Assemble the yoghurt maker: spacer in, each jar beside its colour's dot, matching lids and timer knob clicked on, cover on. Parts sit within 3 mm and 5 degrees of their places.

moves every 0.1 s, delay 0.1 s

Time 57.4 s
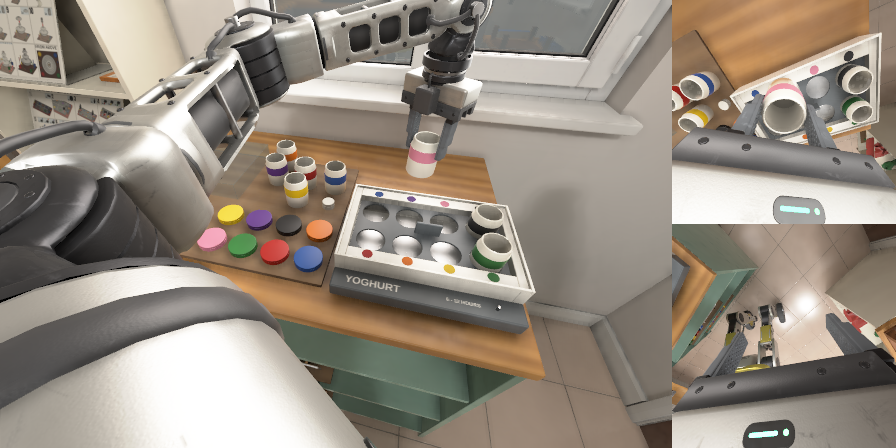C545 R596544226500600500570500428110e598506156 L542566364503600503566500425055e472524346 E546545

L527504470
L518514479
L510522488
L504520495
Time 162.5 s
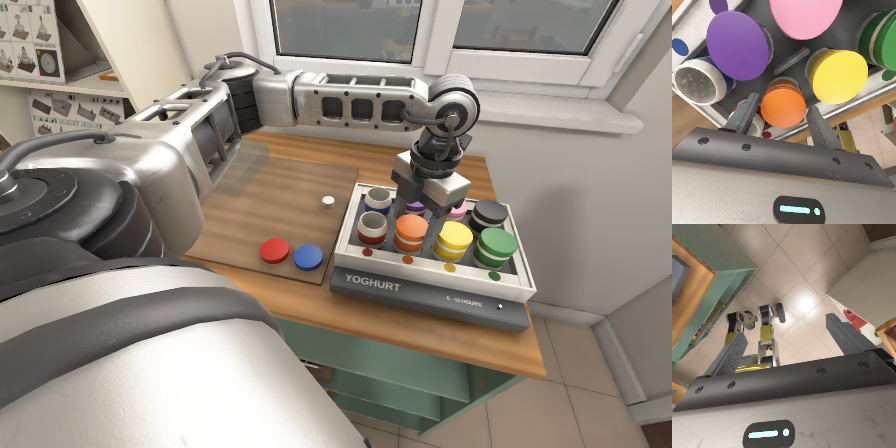C545 R596543226500600500570500428110e598506156 L533588335500600500551500414066e462535347 E546545

L500499500
L500493500
L499486500
L493480499
L484478499500500500504
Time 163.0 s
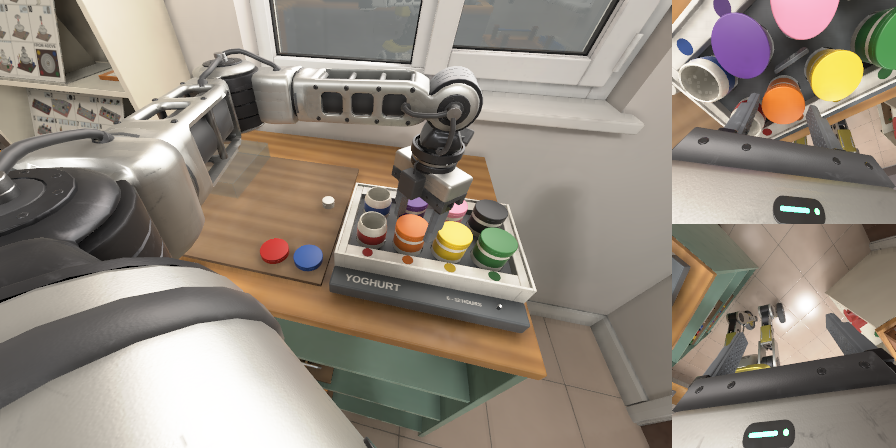C545 R596543226500600500570500428110e598506156 L532584335500600500551500414066e461533347 E546545

L470488500
L457500499
L450507499
L448509499
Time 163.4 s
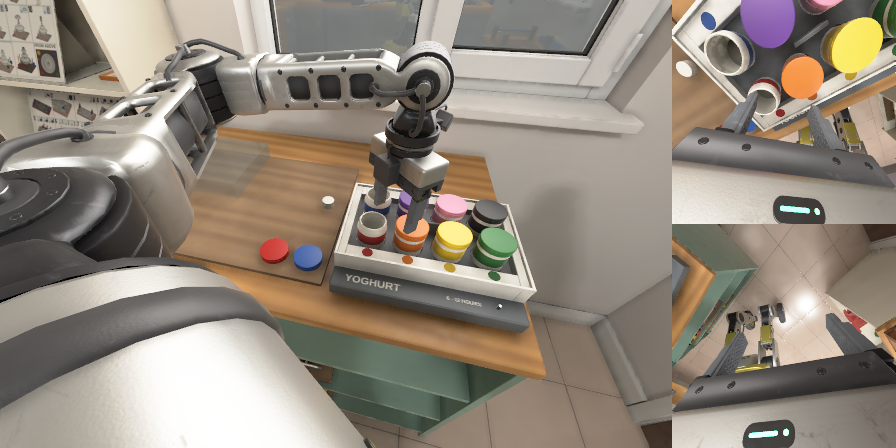C545 R596543226500600500570500428110e598506156 L517580334500600500551500414070e443532345 E546545

L448509498
L448511498
L452519499
L459528499
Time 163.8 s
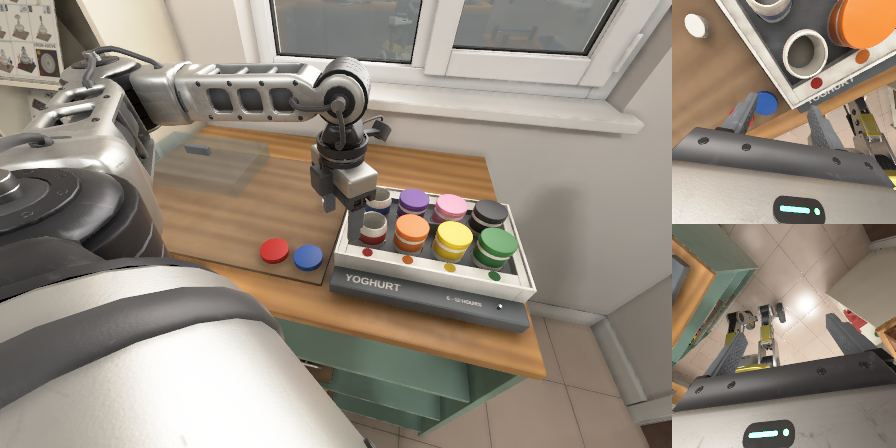C545 R596543226500600500570500428110e598506156 L494585334500600501551500414070e420532335 E546545

L473534499
L486535500
L495526500
L498516500
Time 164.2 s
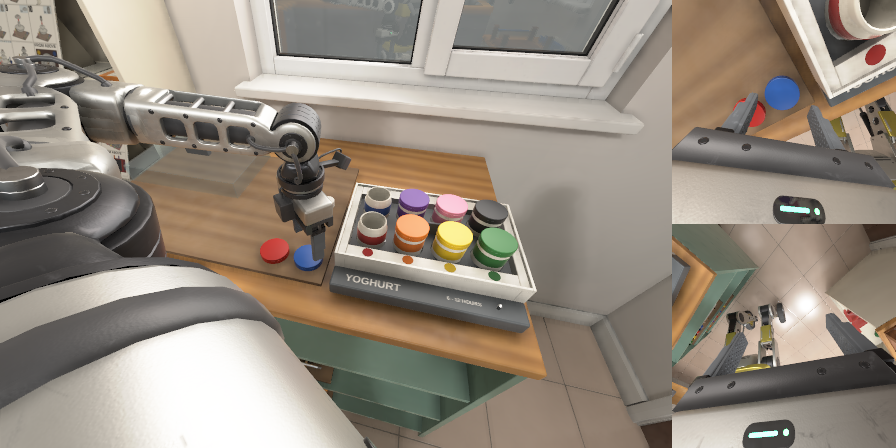C545 R596543226500600500570500428110e598506156 L484599334500600500551500414070e413532330 E546545

L500507500
L500502500
hold
L500500500
hold
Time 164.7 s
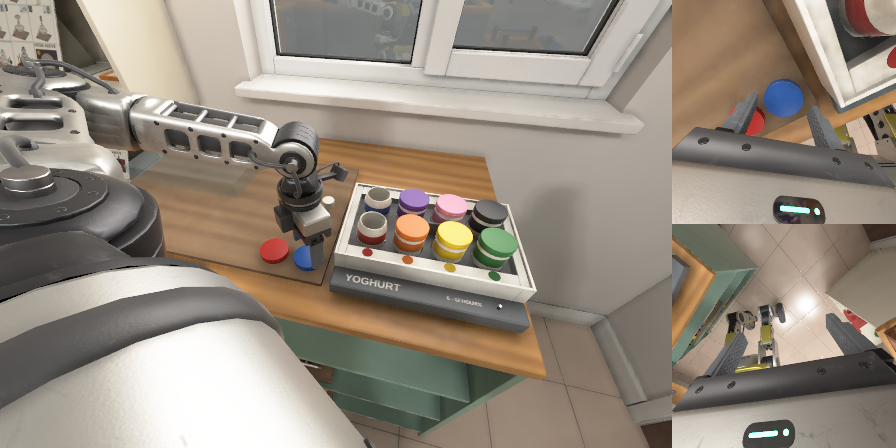C545 R596543226500600500570500428110e598506156 L484602334500600500551500414070e414532330 E546545

hold
L500504500
L500508500
L500511500
L500513500
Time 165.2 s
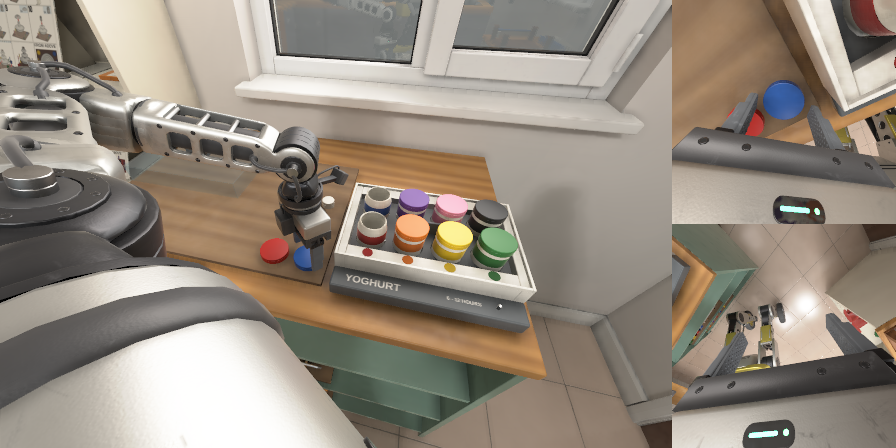C545 R596543226500600500570500428110e598506156 L484604334500600500551500414070e414532331 E546545

L500510501
L500506500
L500503500
hold
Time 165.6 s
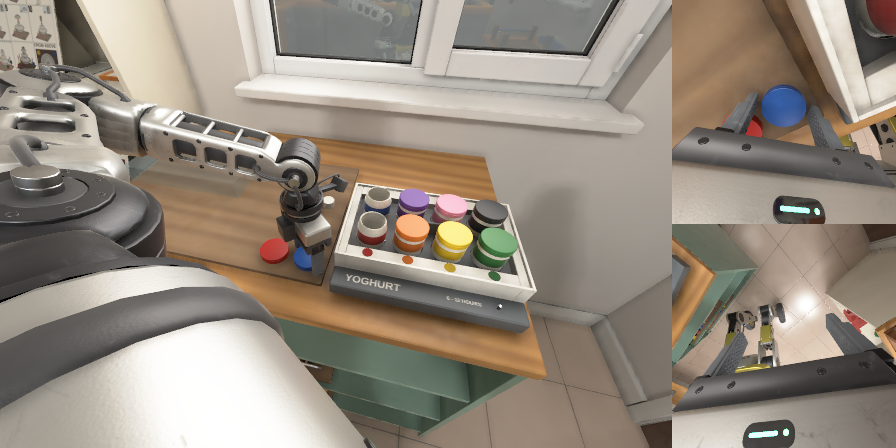C545 R596543226500600500570500428110e598506156 L484608334500600500551500414070e415533331 E546545

hold
L500500500500500500476
hold
hold
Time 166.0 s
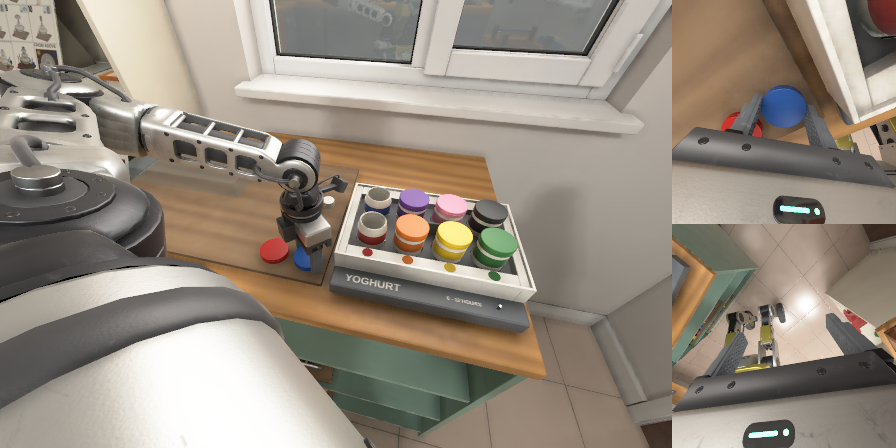C545 R596543226500600500570500428110e598506156 L484608334500600500551500414057e415533331 E546545

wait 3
L500494500
L500486500
L502474501
L506464504
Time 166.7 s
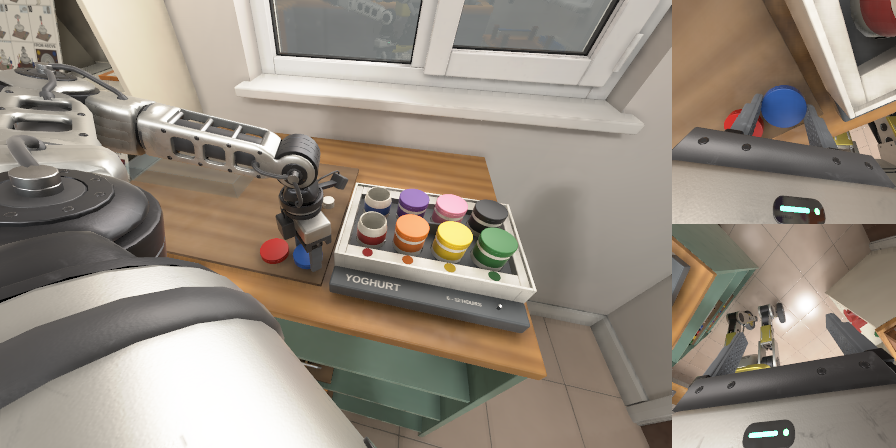C545 R596543226500600500570500428110e598506156 L484604334500600500551500414057e414532331 E546545

L513460509
L521461514
L530469520e529499521
L536478525e536498523
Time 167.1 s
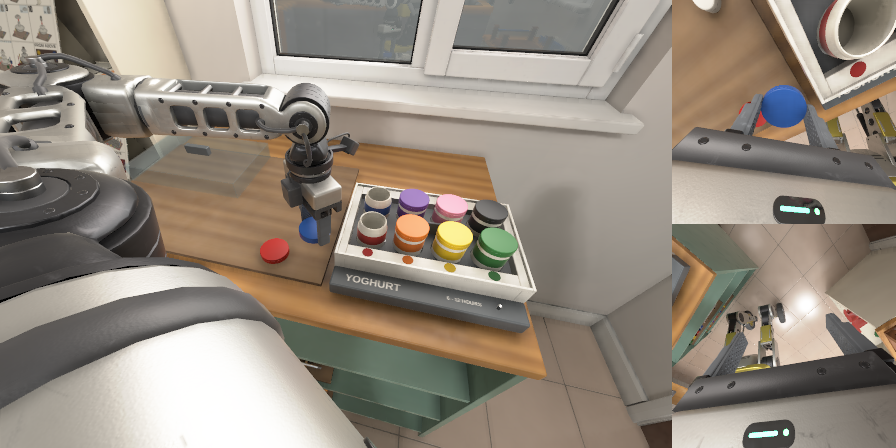C545 R596543226500600500570500428110e598506156 L491587339500600500551500414057e421532336 E546545

L539485527e539499521
L540490527e540500518
L539492527e540499515
L537493526e538497512
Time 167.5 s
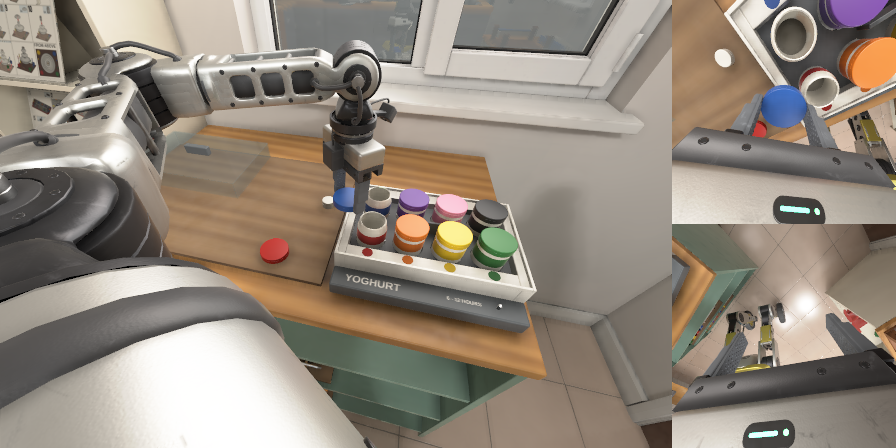C545 R596543226500600500570500428110e598506156 L508581350500600499551500414057e439531344 E546545

L530498521
L521503515
L511508508
L503510502
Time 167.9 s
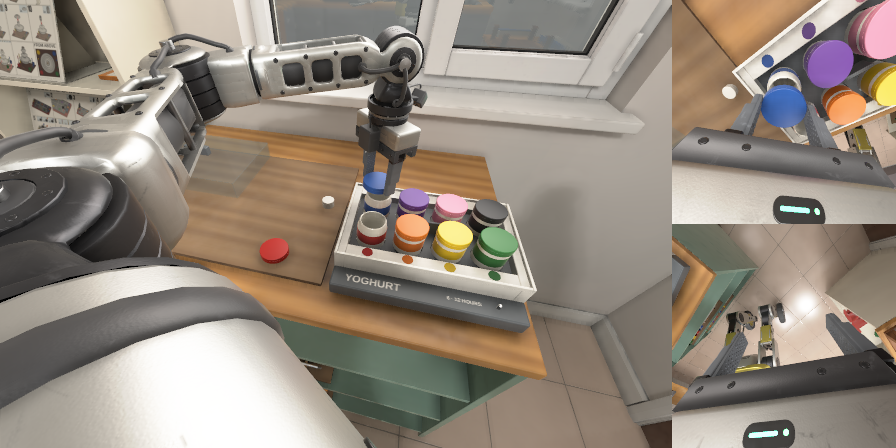C545 R596543226500600500570500428110e598506156 L519580358500600500551500414057e449531346 E546545

L500507500
hold
hold
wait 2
L499505501
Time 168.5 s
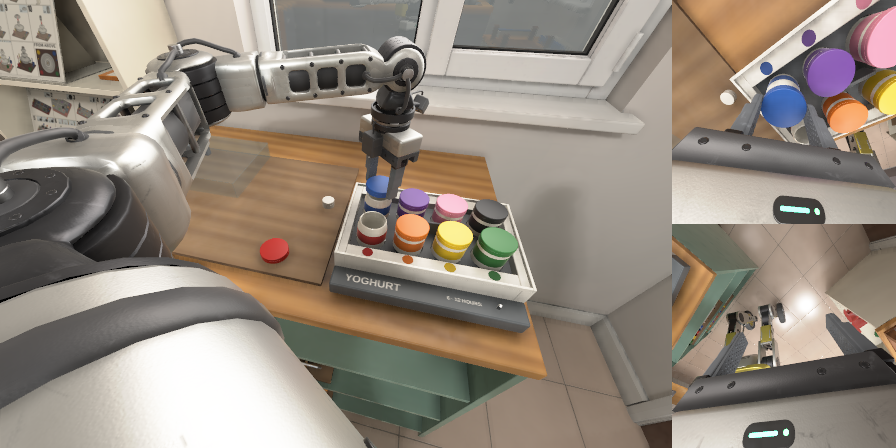C545 R596543226500600500570500428110e598506156 L520582359500600500551500414057e450532346 E546545

L499511501
L499514501
L500514500
L500513500
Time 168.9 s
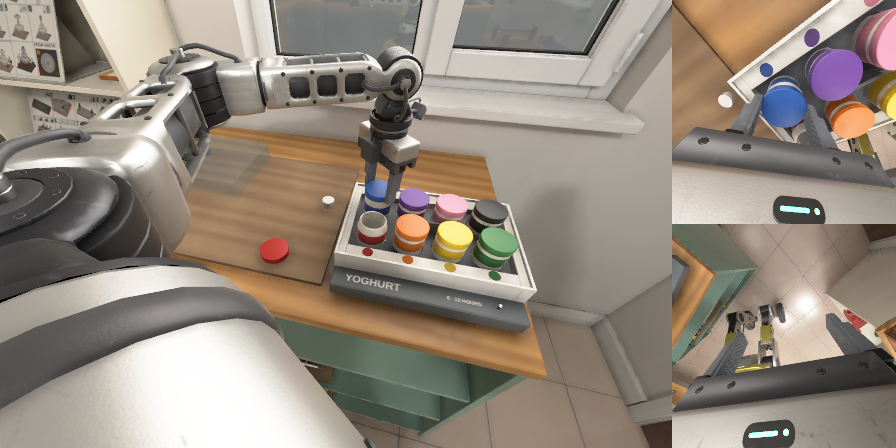C545 R596543226500600500570500428110e598506156 L520587359500600500551500414057e449533346 E546545

L500513500
L500513500
hold
hold
L499505500
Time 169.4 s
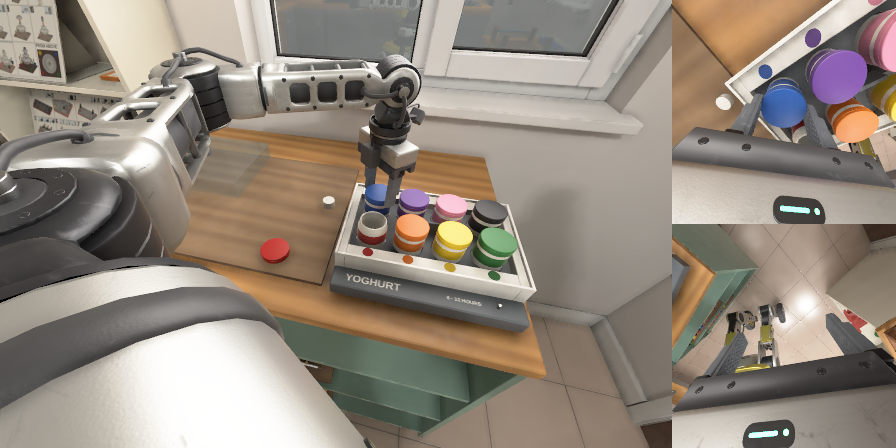C545 R596543226500600500570500428110e598506157 L520588359500600501551500414057e450534347 E546545

L499499500
L499498500
L500498500
hold
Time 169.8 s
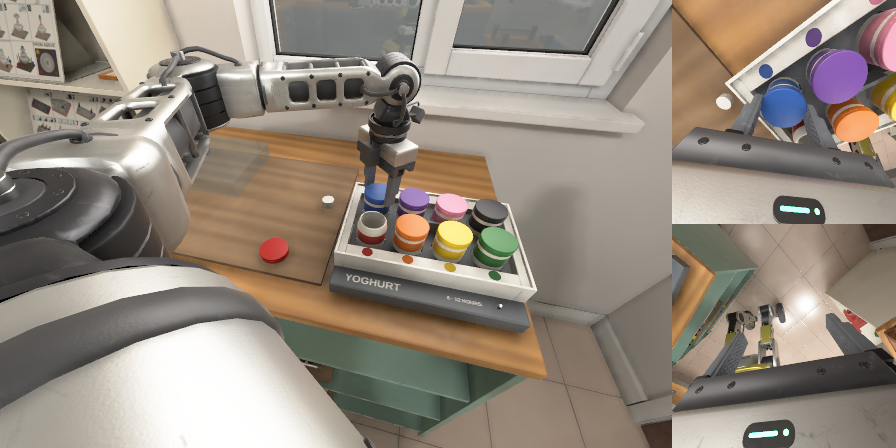C545 R596543226500600500570500428110e598505156 L520587359500600500551500414057e449533346 E546545

hold
hold
L500501500
L500502499500500500510
L500502499500500500509
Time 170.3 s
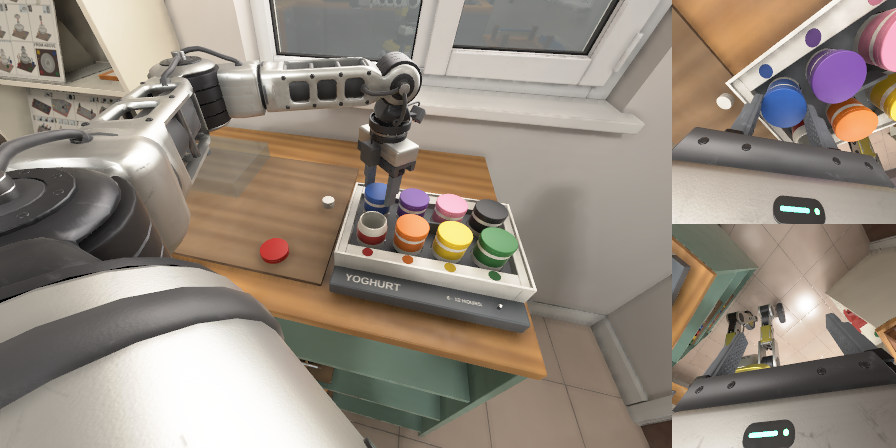C545 R596543226500600500570500428110e598506156 L520587359500600500551500414057e449534346 E546545

hold
hold
L500499500
L500494500
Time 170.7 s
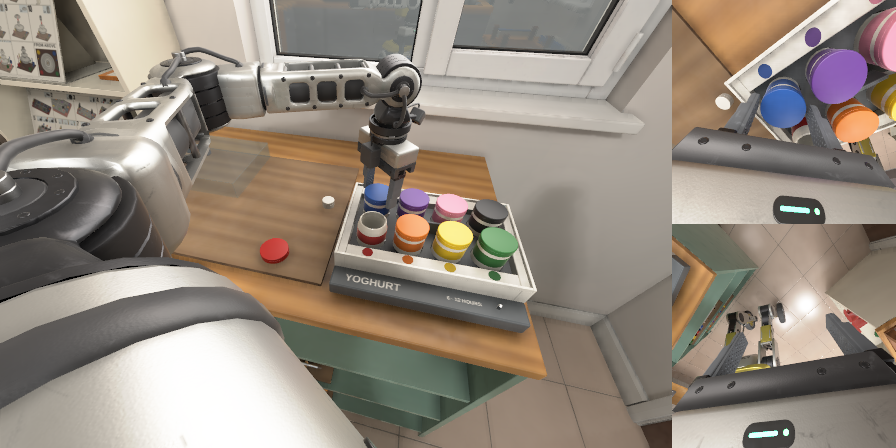C545 R596543226500600500570500428110e598506156 L520588359500600500551500414066e449534346 E546545

L499487500
L494480498
L487477495500500500504
L474486490
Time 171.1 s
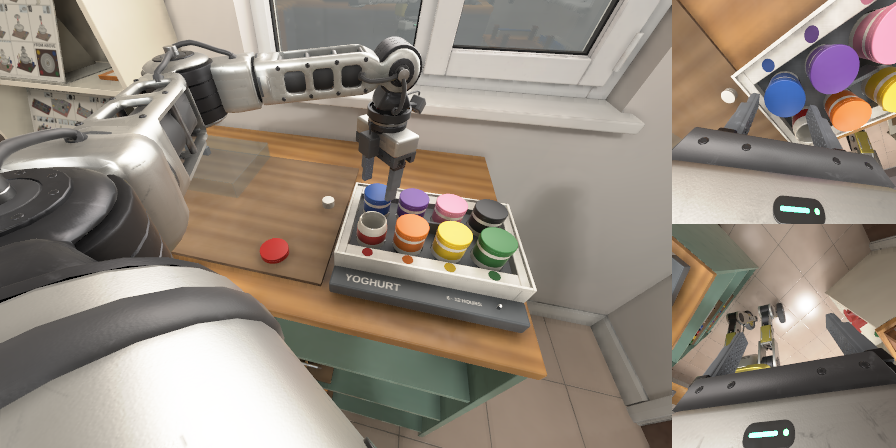C545 R596543226500600500570500428110e598506156 L518581358500600500551500414068e448532346 E546545

L462498486
L455504483
L453506482
L452507481
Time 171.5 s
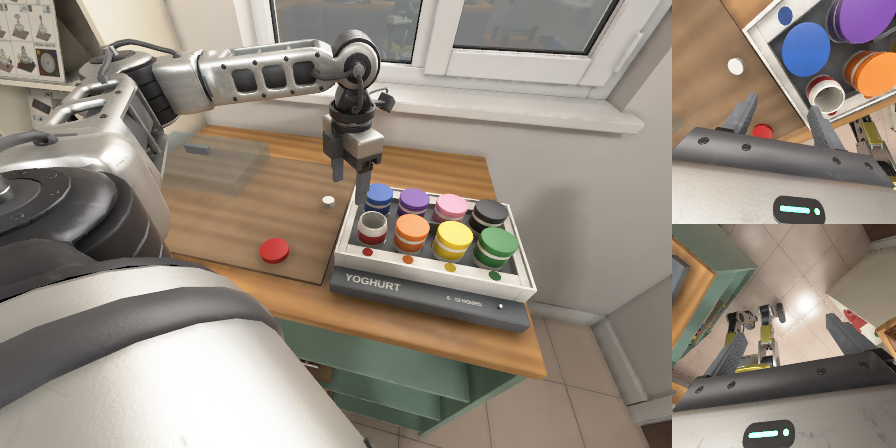C545 R596543226500600500570500428110e598506156 L499580351500600501551501414070e428531339 E546545

L452508481
L452508481
L453510482
L458519484
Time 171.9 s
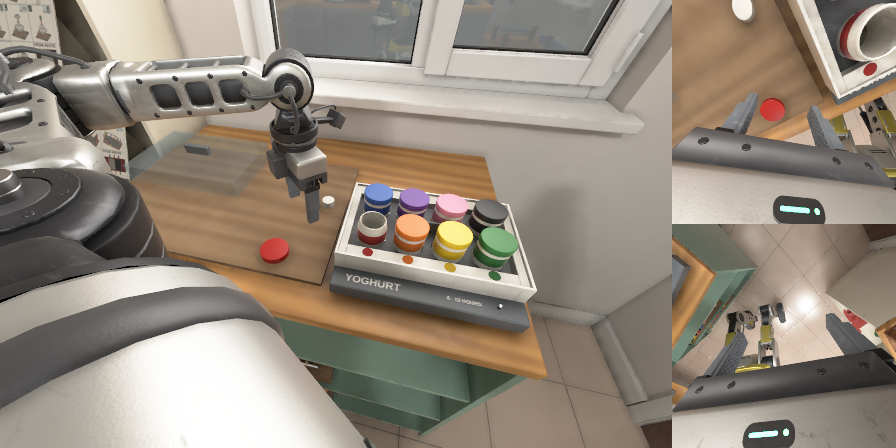C545 R596543226500600500570500428110e598506156 L477584342500600501551501414070e407529325 E546545

L464528487e472496468
L476533491e485498480
L488533495e495499493
L496525498
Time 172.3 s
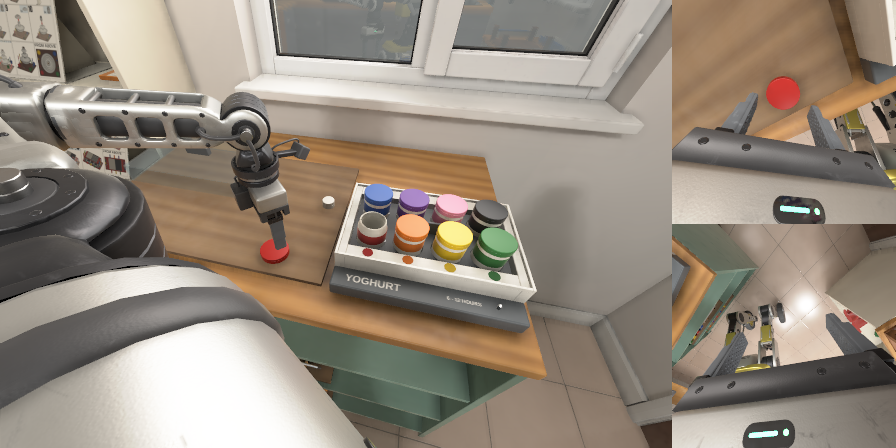C545 R596543226500600500570500428110e598506156 L466598338500600500551500414070e400528315 E546545

L499515500
L500507500
hold
hold
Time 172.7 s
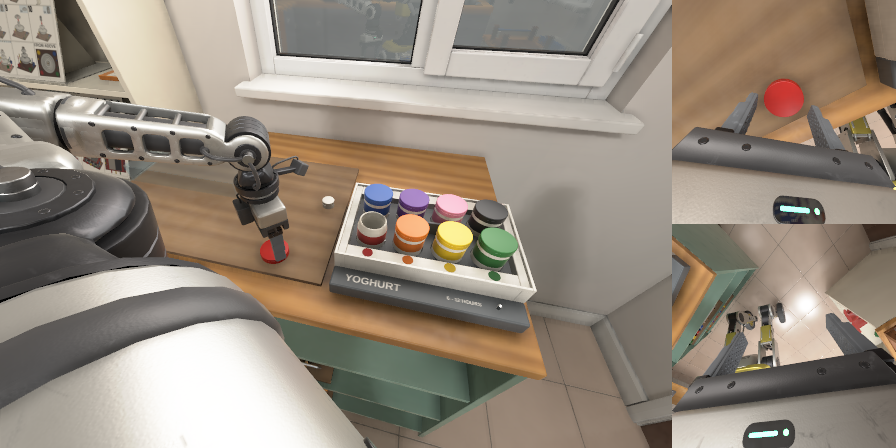C545 R596543226500600500570500428110e598506156 L466602338500600500551500414070e400528316 E546545

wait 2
L500504500
L500508500
L500511501
L500512501
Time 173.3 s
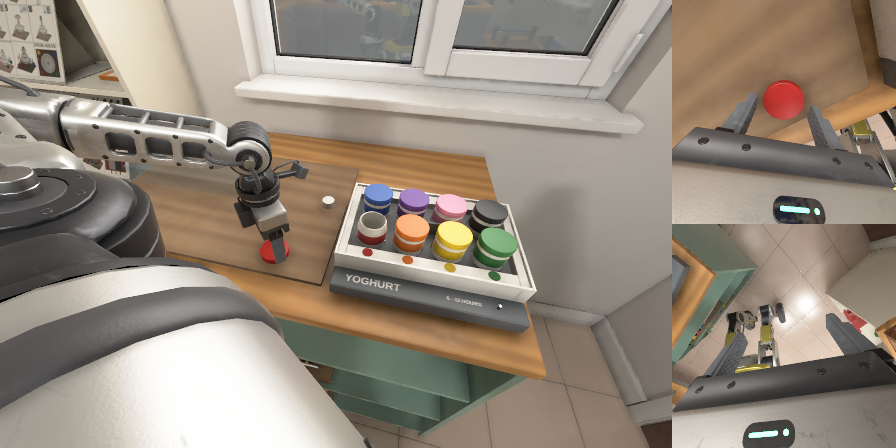C545 R596543226500600500570500428110e598506156 L466605338500600500551500414070e401528317 E546545

L499510500
L500507499
hold
hold
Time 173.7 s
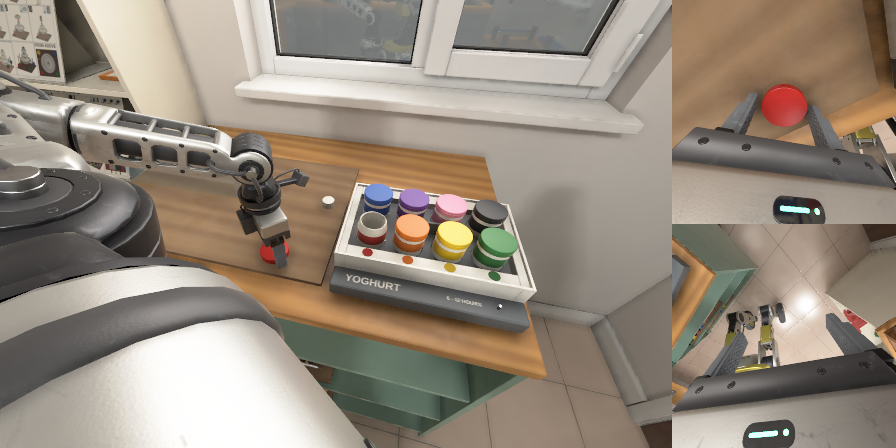C545 R596543226500600500570500428110e598506156 L466608338500600500551500414070e402528318 E546545

hold
L500500500500500500476
hold
hold
hold
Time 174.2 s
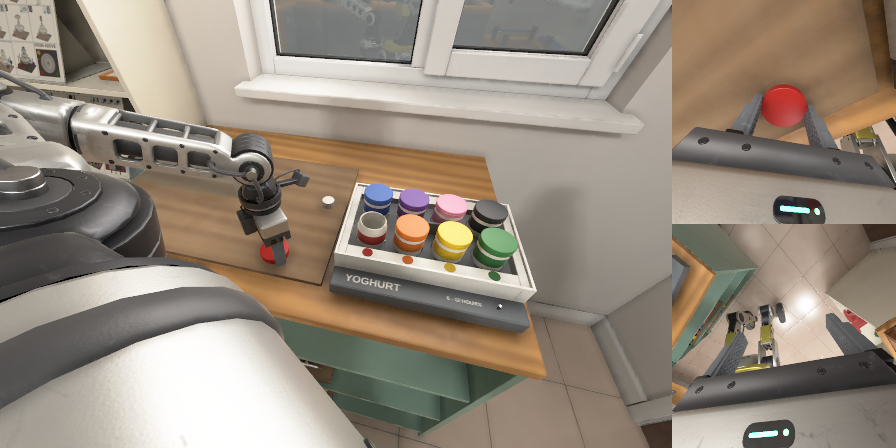C545 R596543226500600500570500428110e598506156 L466608338500600500551500414057e402528318 E546545

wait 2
L500493500
L501485501
L504473501
L510464500
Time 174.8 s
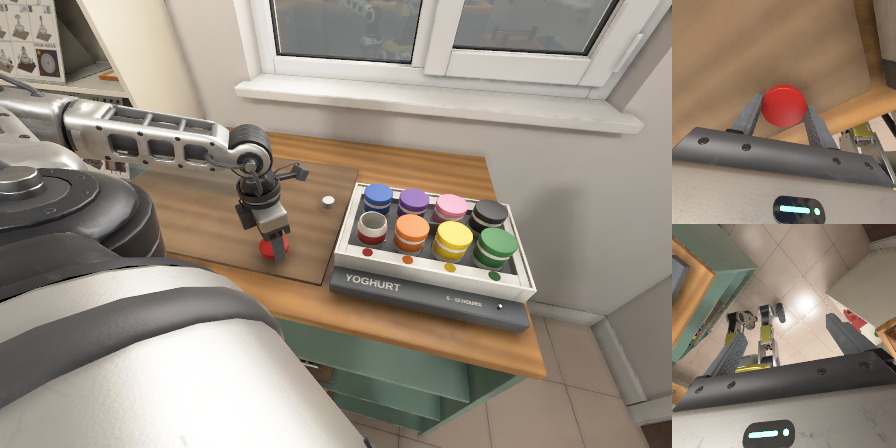C545 R596543226500600500570500428110e598506156 L467601338500600500551500414057e401528317 E546545

L523464500
L536469500
L544476501
L548483502
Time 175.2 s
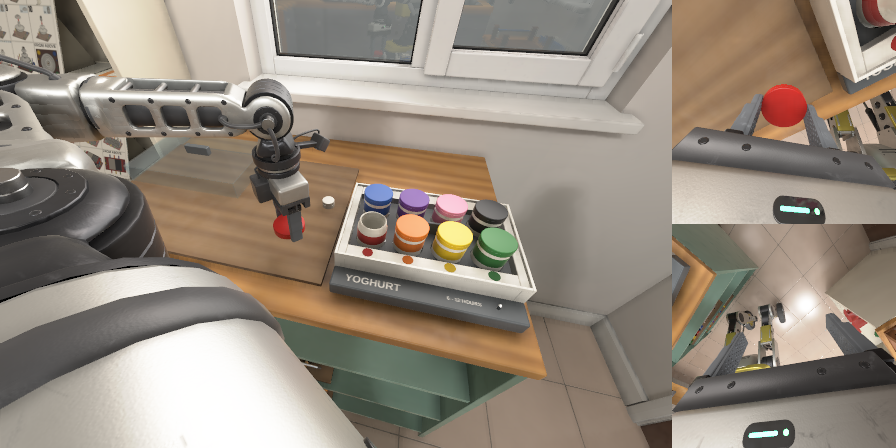C545 R596543226500600500570500428110e598506156 L481588339500600500551500414057e410530327 E546545

L550486501
L550486501
L548487501e547498526
L545489501
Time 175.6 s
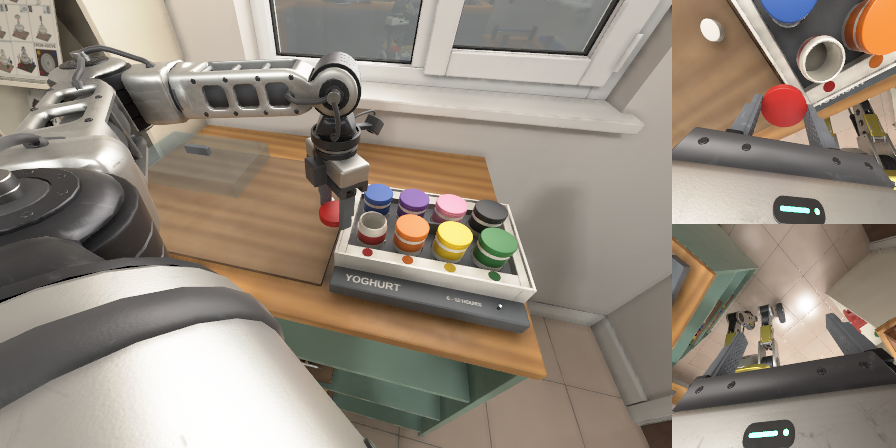C545 R596543226500600500570500428110e598506156 L500582339500600500551500414057e426532338 E546545

L537493501
L528499500
L515506500
L504510500
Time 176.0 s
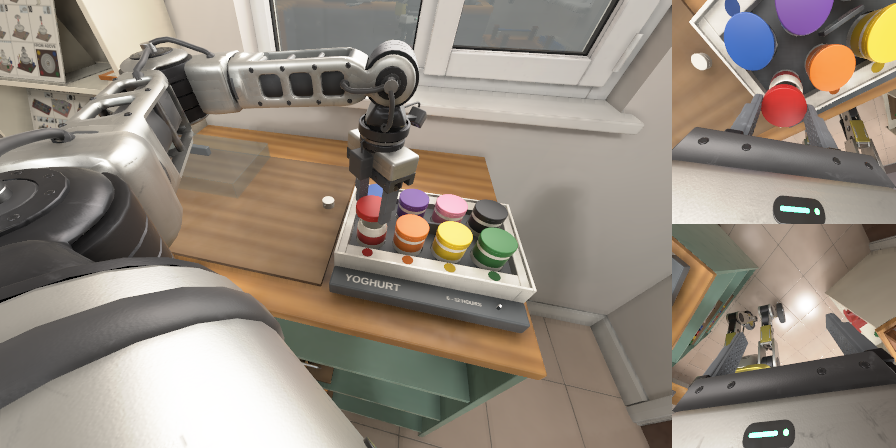C545 R596543226500600500570500428110e598506156 L515581339499600500551500414057e444531345 E546545

hold
L499502500
hold
hold
L500500500
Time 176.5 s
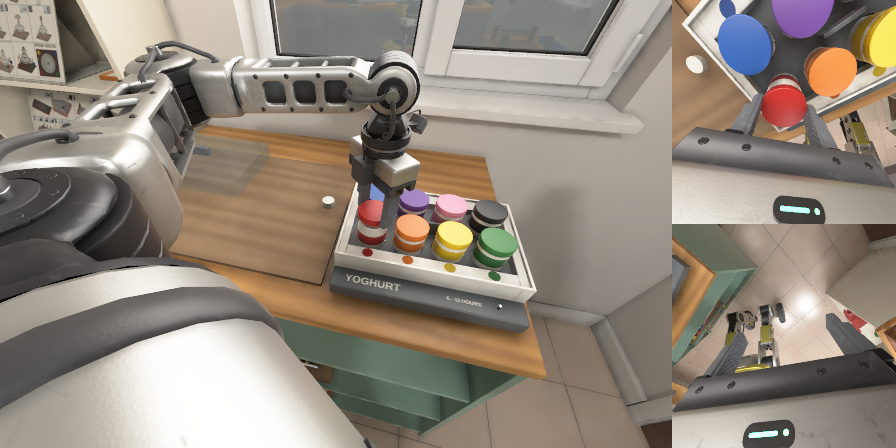C545 R596543226500600500570500428110e598506156 L515583339500600500551500414057e443532345 E546545

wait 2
L500505500
L500510500
L500513500
L500514500
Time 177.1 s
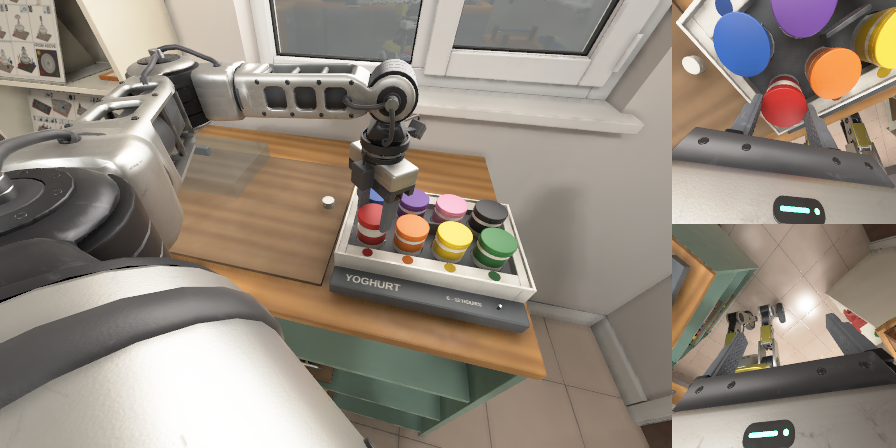C545 R596543226500600500570500428110e598506156 L515586339500600500551500414057e443533345 E546545

L500513500
L500512500
L500512500
hold
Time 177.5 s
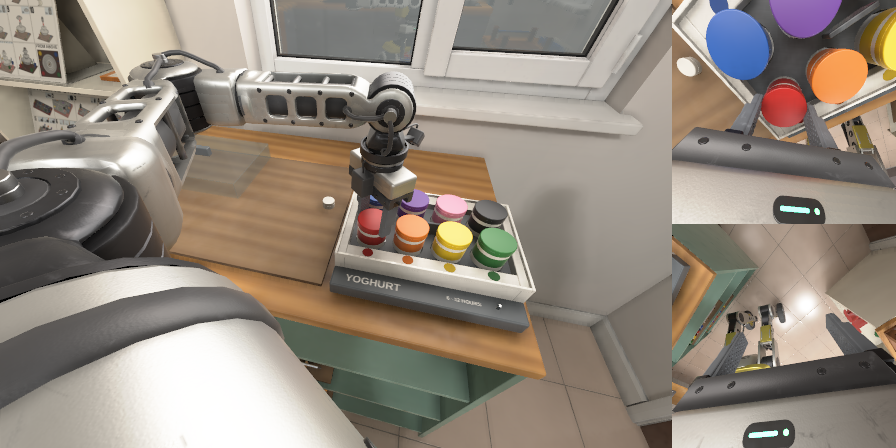C545 R596543226500600500570500428110e598506157 L515588340500600501551501414057e444534346 E546545

hold
hold
L500505500
L500499500
L500498500
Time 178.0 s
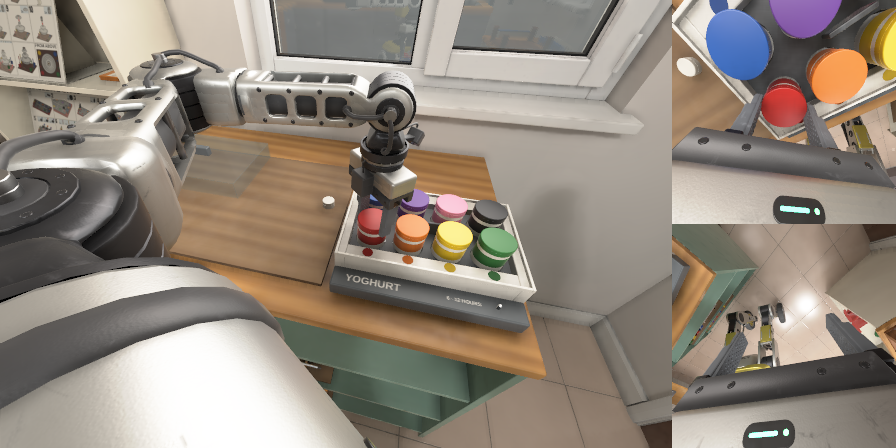C545 R596543226500600500570500428110e598506156 L515588339500600500551500414057e444534345 E546545

hold
L500498500
hold
hold
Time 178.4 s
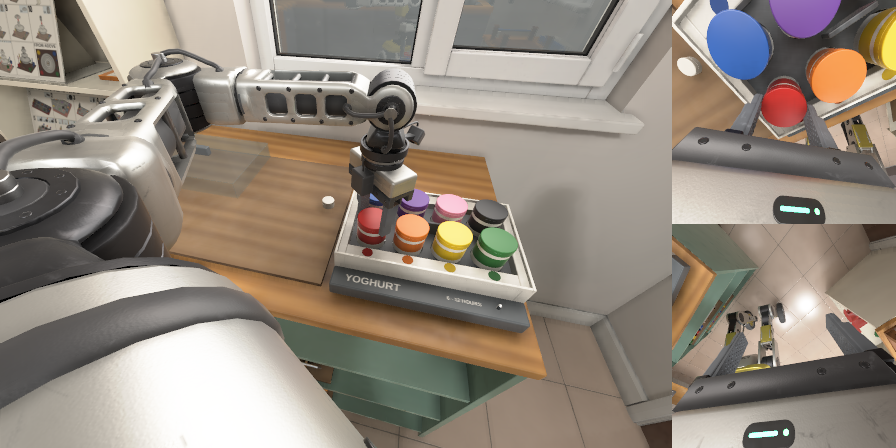C545 R596543226500600500570500428110e598506156 L515587339500600500551500414057e444534345 E546545

hold
L500501500
L500502500500500500510
L500502500500500500509
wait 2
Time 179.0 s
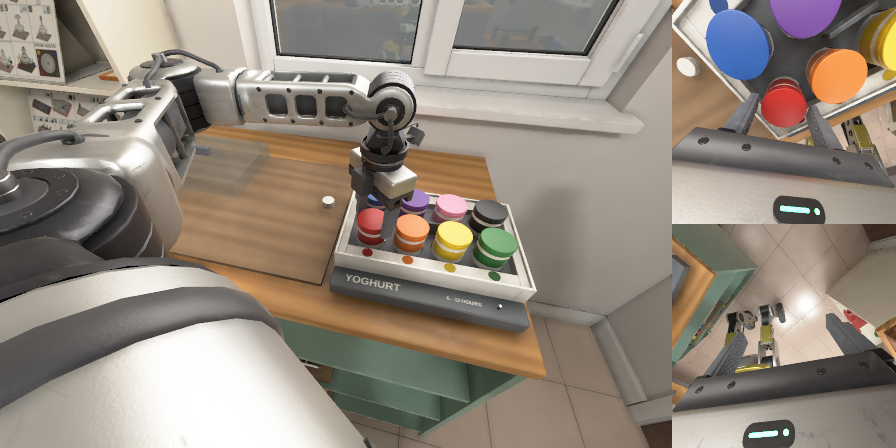C545 R596543226500600500570500428110e598506156 L515588339500600500551500414066e444534345 E546545

L500499499
L500493499
L499486501
L497481505
L495479509500499500500
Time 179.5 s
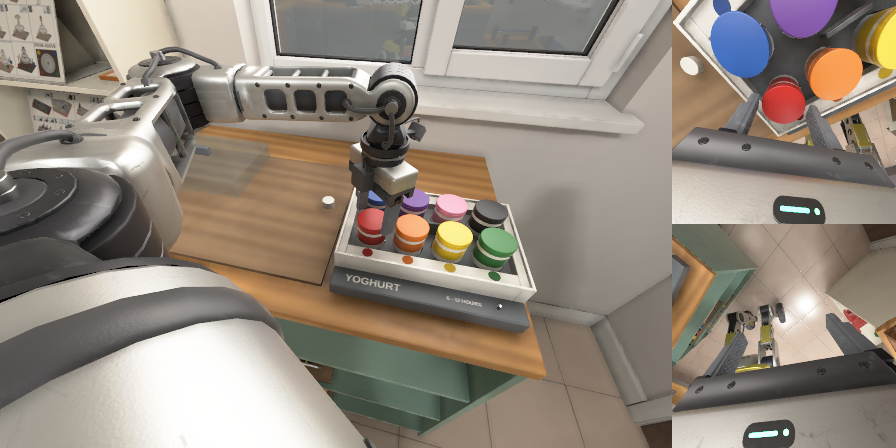C545 R596543226500600500570500428110e598506156 L515584339500600500551500414066e443532345 E546545

L493485512500494500500
L491494514500488500478
L489501519500485500500
L486504523500483500500
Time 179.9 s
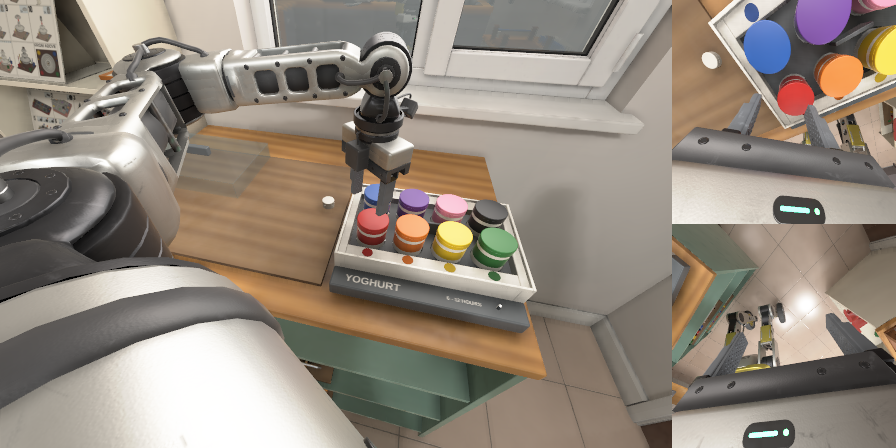C545 R596543226500600500570500428110e598506156 L512578344500600500559500419046e440531344 E546545

L484505527500482500500
L483505528500483500500
L483506527500483500500
L483506527500482500500
